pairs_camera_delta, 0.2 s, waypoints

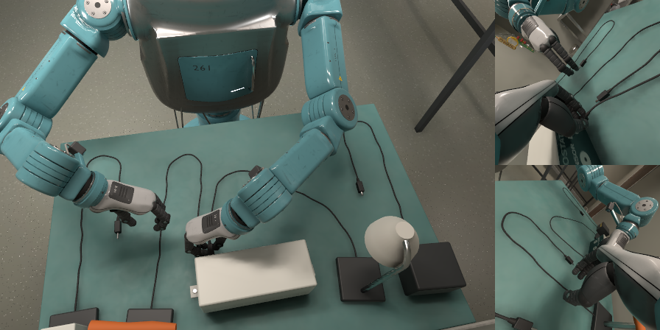R -210 116 698, -2 62 78, 100 1 2, 36, tips 15 21 125, 21 72 126, 4 72 125. L -79 168 704, -1 62 79, 99 -10 9, 7, tips 16 -34 124, 21 -57 126, 5 -56 125. Base. Camera 1542, 2 -51 -86

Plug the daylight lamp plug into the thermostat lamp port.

R: position x=+0 y=+0 z=+0 grip=-1 thumb thumb_x=+0 thumb_y=+0 thumb_z=+0 index index_x=+0 index_y=+0 index_z=+0 middle middle_x=+0 middle_y=+0 middle_z=+0 | L: position x=+1 y=+3 z=-1 rotation rx=+0.0 ry=-0.1 rz=-0.1 grip=-7 thumb thumb_x=+1 thumb_y=-18 thumb_z=-7 index index_x=-1 index_y=+11 index_z=-5 middle middle_x=+0 middle_y=+7 middle_z=-3
